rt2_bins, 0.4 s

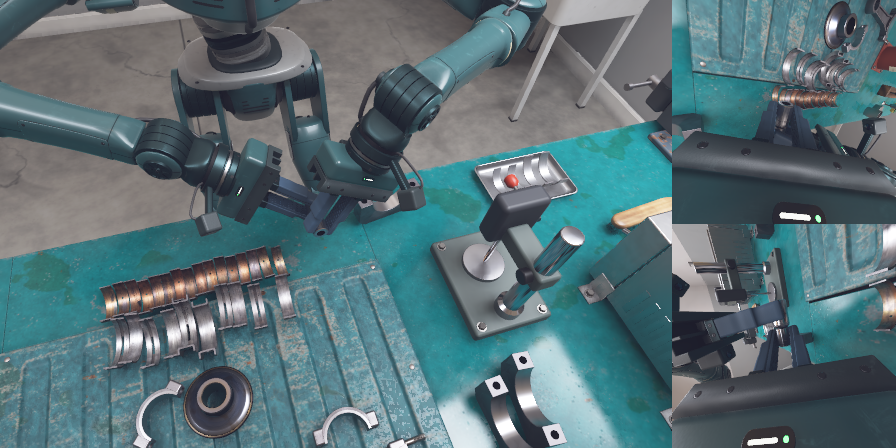R 492 11 1027, 32 82 -47, 4 -50 -86, 17. L 525 16 1032, 11 -51 -85, 1 -86 52, 20. Camera 853 -84 1541, -52 20 -83, 29 96 4

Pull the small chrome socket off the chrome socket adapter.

0 121 128 128 128 128 128 254 128 128 128 128 128 128 255
